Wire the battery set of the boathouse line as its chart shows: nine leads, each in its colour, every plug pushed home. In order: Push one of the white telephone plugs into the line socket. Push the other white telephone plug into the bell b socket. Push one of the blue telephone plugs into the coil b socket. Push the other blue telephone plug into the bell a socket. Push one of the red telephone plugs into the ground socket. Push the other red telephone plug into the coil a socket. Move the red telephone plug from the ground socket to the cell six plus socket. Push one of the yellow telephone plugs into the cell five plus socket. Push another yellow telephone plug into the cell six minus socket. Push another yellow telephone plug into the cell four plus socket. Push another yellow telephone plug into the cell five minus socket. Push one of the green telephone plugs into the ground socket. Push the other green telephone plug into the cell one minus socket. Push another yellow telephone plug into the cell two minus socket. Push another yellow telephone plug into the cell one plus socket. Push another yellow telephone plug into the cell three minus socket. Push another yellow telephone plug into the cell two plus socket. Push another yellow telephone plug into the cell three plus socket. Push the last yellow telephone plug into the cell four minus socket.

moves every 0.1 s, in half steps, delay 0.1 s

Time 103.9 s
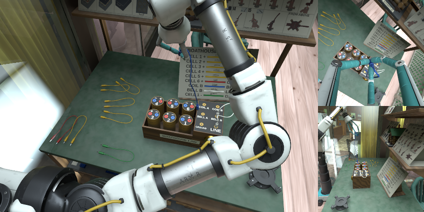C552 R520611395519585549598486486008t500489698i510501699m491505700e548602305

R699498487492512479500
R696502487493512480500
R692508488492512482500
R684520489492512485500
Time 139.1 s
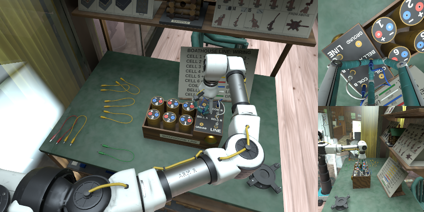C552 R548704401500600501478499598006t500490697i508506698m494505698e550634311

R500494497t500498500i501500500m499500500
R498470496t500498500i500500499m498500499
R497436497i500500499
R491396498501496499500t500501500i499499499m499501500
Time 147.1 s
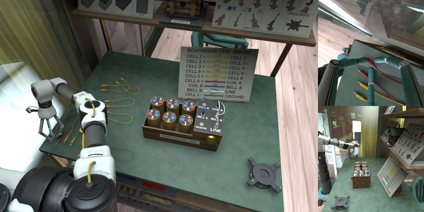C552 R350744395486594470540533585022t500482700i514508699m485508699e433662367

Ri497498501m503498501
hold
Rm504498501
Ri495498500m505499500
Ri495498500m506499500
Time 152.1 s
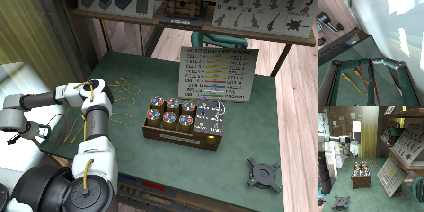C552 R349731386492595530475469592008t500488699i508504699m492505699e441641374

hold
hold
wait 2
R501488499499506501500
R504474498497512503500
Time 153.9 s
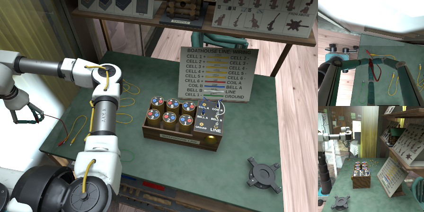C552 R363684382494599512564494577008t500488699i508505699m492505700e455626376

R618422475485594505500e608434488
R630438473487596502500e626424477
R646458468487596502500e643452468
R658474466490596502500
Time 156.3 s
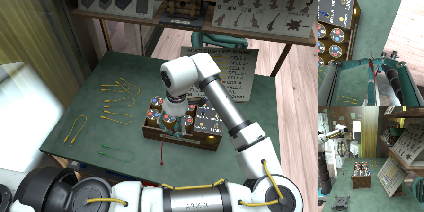C552 R511670353499600500449500414008t500488699i508505699m492505700e555623280

R517506494500510497500
hold
hold
hold
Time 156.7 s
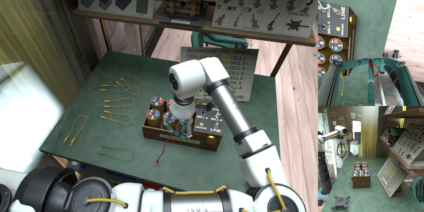C552 R515672352500600500442500418008t500488699i508505699m492505700e555624277

hold
hold
R494498500
R493498499i489497496
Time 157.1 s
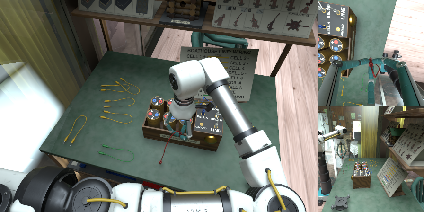C552 R516672352500600500442500418008t500488699i508505699m492505700e555624277

hold
hold
R496498499
hold
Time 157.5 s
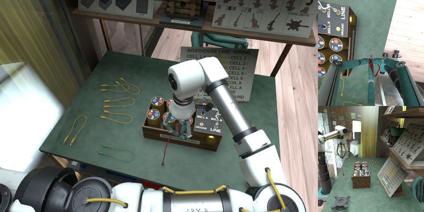C552 R515672352500600500442500418008t500488699i508505699m492505700e555624277

hold
hold
R497502497
R497520497
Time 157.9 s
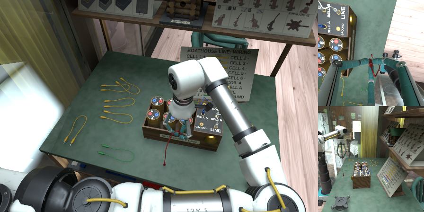C552 R515672352500600500442500418008t500488699i508505699m492505700e555624277

R499544499
R506566508
R515576519
R524578533
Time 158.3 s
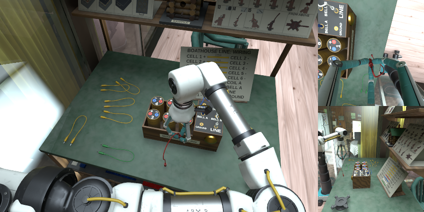C552 R515678352500600500442500418008t500488699i508505699m492505700e555625276

R532578542500500503500
R542568555499500504500
R554556565495500509500
R567536580492500512500e500504559
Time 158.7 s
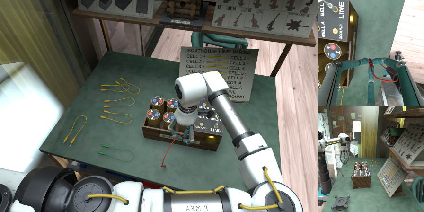C552 R520691359499600499442499418008t500488699i508505699m492505700e555627278

R578518590488500516500e498502579
R581506595487500518500e492500595
R581502595487500518500
R572504584491500513500
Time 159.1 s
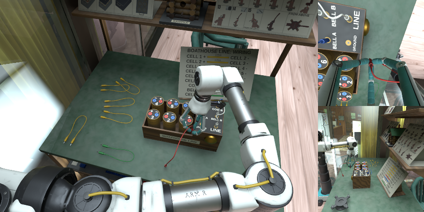C552 R532696373490599492443488419008t500488699i508505699m492505700e554627291

R558508570
R536508544499500501500
hold
hold
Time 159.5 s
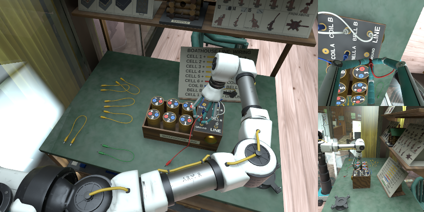C552 R543697385483598487444480419008t500488699i508505699m492505700e552628305

hold
hold
hold
hold
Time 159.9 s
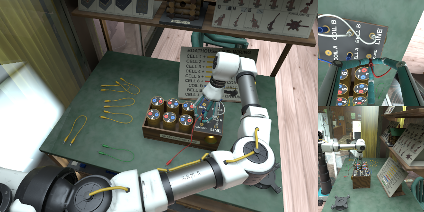C552 R544697386484598487444481419008t500488699i508505699m492505700e552628305

hold
R499502499501500499500t500503499i486496495m514495495
R499506499t500504498i485496494m515495494
R499510499500500497500
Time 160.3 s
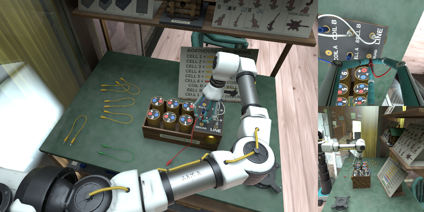C552 R544697386484598488444481419008t500488699i508505699m492505700e552628305

R499512499i486496495
R499512499m514495495
R499514499
R499514499t500504499
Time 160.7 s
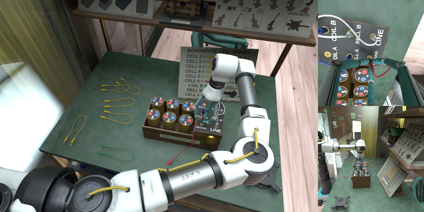C552 R544700386485598488444481419007t500488698i508505699m492505699e552629305

R497516497
R497516497
R499516499
R500512497
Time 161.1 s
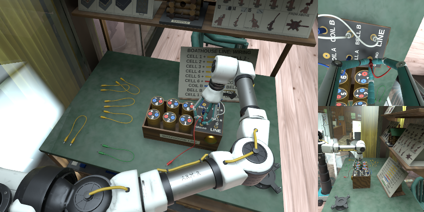C552 R544702386485598488444481419007t500488698i508505699m492505699e552629306

hold
hold
hold
hold
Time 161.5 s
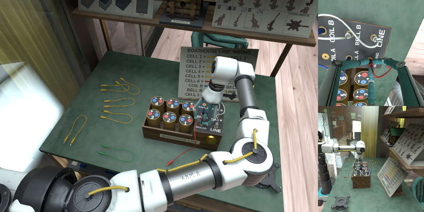C552 R544702386485598488444481419007t500489698i508505699m492505699e552630306

Rt500506498i482493493m519493492
Rt500514495i474489488m527489487
Rt500518494i469486485m532486484
R499508499t500517494m532485484
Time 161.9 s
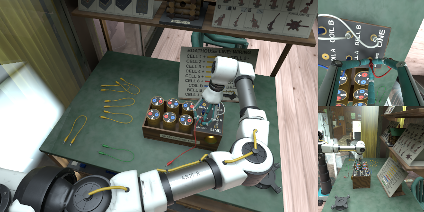C552 R544703386485598488444481419006t500489698i507505699m493506699e552630306

R499510499
R499514499
R500520497m531483483
R500522497
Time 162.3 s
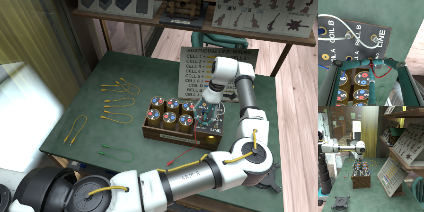C552 R544703386485598488444481419006t500491698i507506699m494507699e552630306

R500526497
R500524497
Rm529482484
Rt500518492i472481485m527480485
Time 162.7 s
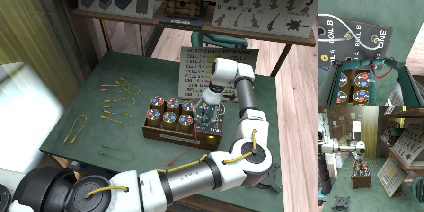C552 R544704386485598488444482419006t500491697i507506699m494508699e551630306

hold
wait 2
R500508497t500513495i479486490m521485490
R500498497t500505498i492495497m507495497
R500496497t500499500i500501500m500501500
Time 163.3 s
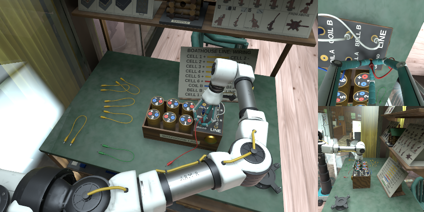C552 R544704386485598488444482419006t500491697i507506698m494507699e551630306

R498492496501500499500t500499500i501501500m499501500
R497468494505502494500t500498500i501500500
R493436493511500488500t500498500i502500500m499500500
R488394492516496482500t500498500m500500499
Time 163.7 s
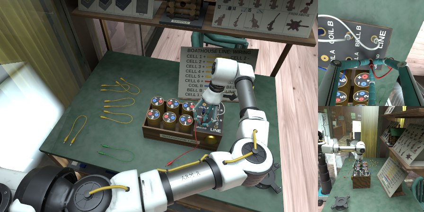C552 R545703386486598488444482419011t500489697i508507699m491509700e552630305

R479374484518484481500t500499500i502501500m499500499
R460388469515456487500t500499501i504502500m496501500
R443422453510424495500t500497502i504501500m495500500
R429462444504402504500t500497502i504501500e505492459
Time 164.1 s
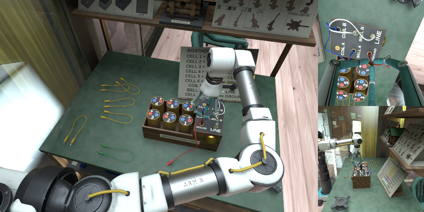C552 R543686385496600497450496414015t500487697i511508699m489509699e553625299

R425490440501392511500t500497501m498499500e505496459
R422504440499390516500t500498501
R422510440499388518500
R424510438501390520500
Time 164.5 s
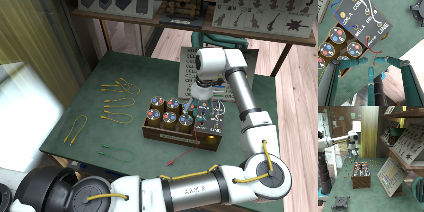C552 R531682375494600497506497400021t500483699i515509699m485509699e554624292

R424510438504390520500
R424510438505390521500
R427512441507390522500i500500501
R435522449508390524500
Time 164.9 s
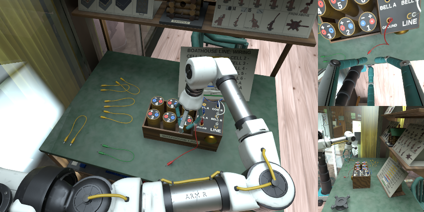C552 R518683365487599492564502423022t500483700i515509699m485509699e555625287

R447534457511392524500
R463552469514392526500
R475566480515392528500
R488588489517392529500
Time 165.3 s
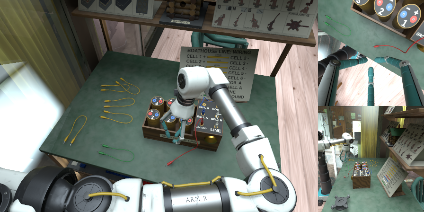C552 R509689357481597488596516476022t500483700i515509700m485509699e555627284

R497606497518396527500
R504626501517414523500e500520503
R506638503514436518500e499520510
R506646503509462511500
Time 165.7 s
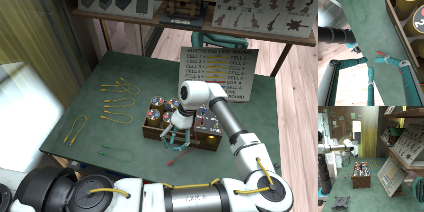C552 R507705356474595483589530535022t500483700i515509700m485509699e555631285

R506644503
R504622501
R503596500
R500556500
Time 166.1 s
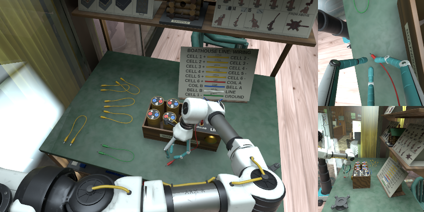C552 R509729357472594481580533550022t500483700i515509700m485509699e554635289

R499526499
hold
hold
hold
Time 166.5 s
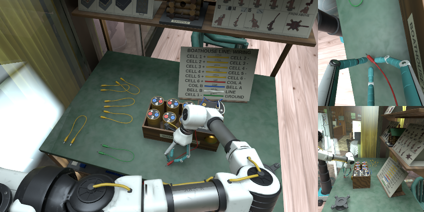C552 R509736357472594482580533550022t500483700i515509700m485509699e554637290

R490518493500510500500
R485536489501516501500
R485544487501516501500
R492536490
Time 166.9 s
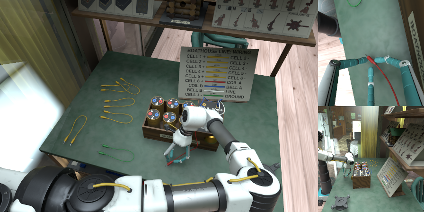C552 R508739356472594483582533547022t500483700i515509700m485509699e554638289

R496526496500504500500
R496520499
R496512499
hold
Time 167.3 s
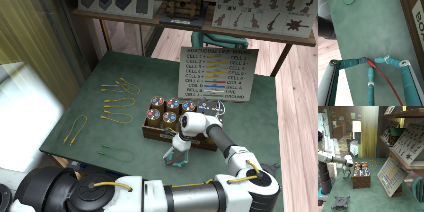C552 R507744356470594485583533544022t500483700i515509700m485509699e554639289

Ri501500500
hold
hold
Ri497498501m504498501
hold
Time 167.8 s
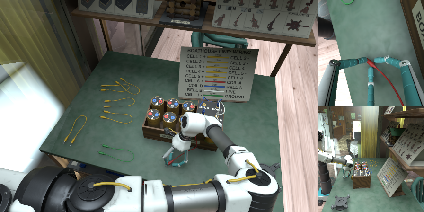C552 R507744356470594485583533544021t500482700i514508699m485508699e554639289

Ri497498501
Ri496498501m504499501
Ri495498501m504499501
Ri495499500m505499500
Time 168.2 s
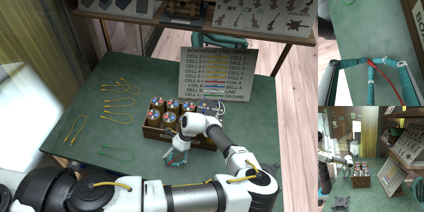C552 R507744356470594485583533544015t500482700i510505700m489506700e554639289

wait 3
Rt500505500i502503499m500501499
Rt500506500i502504499m499502499
Ri502505499m499503499
R500504497t500506499i499503499m500501499
Ri498500499m502499499
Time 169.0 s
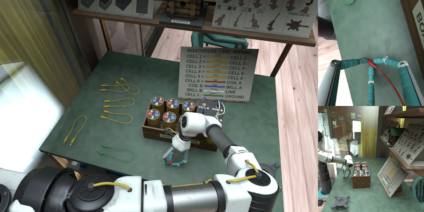C552 R507744356470594485583534544016t500484700i511508700m489508700e554639289

Rt500504498i497496499m502498499
Ri497493500m504495500
Rt500503498i499493500m503495500
Rt500502499i498493500m502495500
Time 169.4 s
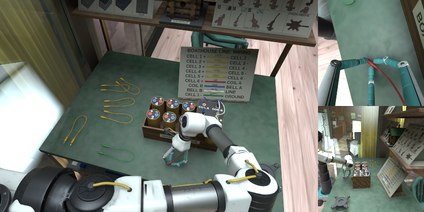C552 R507744356470594485583534544014t500485699i511507700m489507700e554640289

Rt500502500i497496500m503496500
Rt500503501i495499499m504496499
Ri493504498m505498498
hold
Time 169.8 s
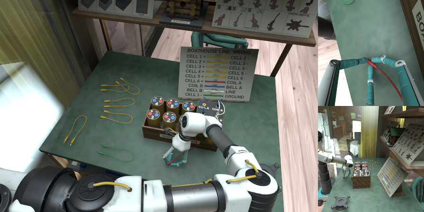C552 R507744356470594485583534544013t500484699i511502700m489504701e554639289

hold
hold
R491488492510500477500t500504499i493498498m507497498
R482472487522500455500t500508497i489496496m512495496
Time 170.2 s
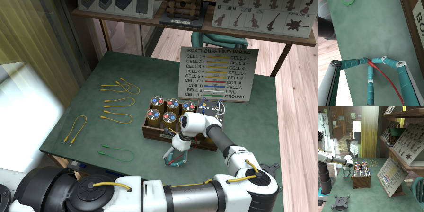C552 R507744356470594485583534544013t500485700i510504700m489505700e554639289

R475462483531500439500
R469464483535500435500t500506498i489496496m512494495
R470476486535500432500t500502500
R470490489535500432500m511495496e490518567
